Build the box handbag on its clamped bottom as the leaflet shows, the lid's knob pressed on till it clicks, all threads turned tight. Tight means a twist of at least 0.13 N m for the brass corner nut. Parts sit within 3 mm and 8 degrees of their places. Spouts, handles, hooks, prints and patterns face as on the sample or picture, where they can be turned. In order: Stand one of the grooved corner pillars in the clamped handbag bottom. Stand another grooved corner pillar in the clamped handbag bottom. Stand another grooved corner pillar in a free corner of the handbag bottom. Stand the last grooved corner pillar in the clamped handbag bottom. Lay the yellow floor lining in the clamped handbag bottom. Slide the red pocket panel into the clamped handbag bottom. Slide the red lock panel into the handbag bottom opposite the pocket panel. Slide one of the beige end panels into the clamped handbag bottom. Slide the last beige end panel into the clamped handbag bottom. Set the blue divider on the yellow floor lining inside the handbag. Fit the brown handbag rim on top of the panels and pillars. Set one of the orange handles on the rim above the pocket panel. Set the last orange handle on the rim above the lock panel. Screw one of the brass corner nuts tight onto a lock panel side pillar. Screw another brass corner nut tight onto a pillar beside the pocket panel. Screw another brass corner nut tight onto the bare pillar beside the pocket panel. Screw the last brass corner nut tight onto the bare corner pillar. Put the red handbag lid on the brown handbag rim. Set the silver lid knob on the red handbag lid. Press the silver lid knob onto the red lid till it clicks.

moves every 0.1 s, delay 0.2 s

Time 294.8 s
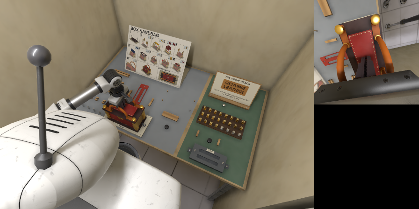C557 R444718392500600499454499411003e380662329

hold
R500501500500500500511
hold
hold
hold
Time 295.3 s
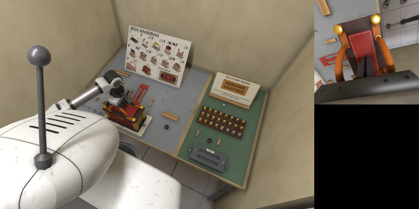C557 R444718391500600499454499411013e380662329

hold
hold
R500489500
R500476500
R500459500500501500500
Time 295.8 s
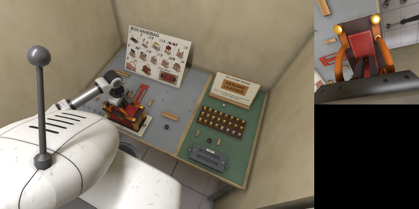C557 R444718391500600499454499411014e380662329

R503449500500501500517
R511452502500503500500
R521466503500506500500
R536487506500511500500
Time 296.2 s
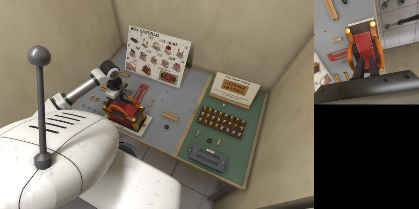C557 R445699392500600499453499412014e382652330

R549503508500515500500
R558514509499518500500
R561517509500519499500
R562519509500519499500
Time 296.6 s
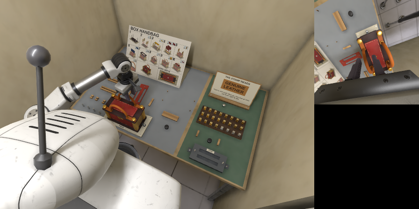C557 R460696394500600499439499421031e387650339

R562519509500519499500
R562519510500519500500
R562519510501519500500
R562519509501519499500
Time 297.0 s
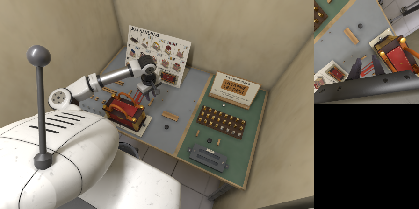C557 R486704397500600498420499440031e402652359

R562519509501519499500
R562519510500519499500
R562518510500519500500
R562518510501519500500
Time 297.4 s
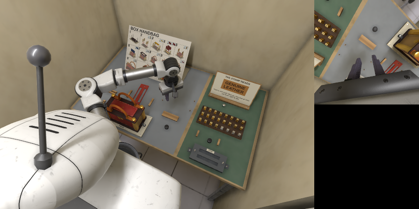C557 R514713401500600499406499467031e428656378

R561519509501519499500
R561519509501519499500
R561519510500519499500
R562519510500519499500
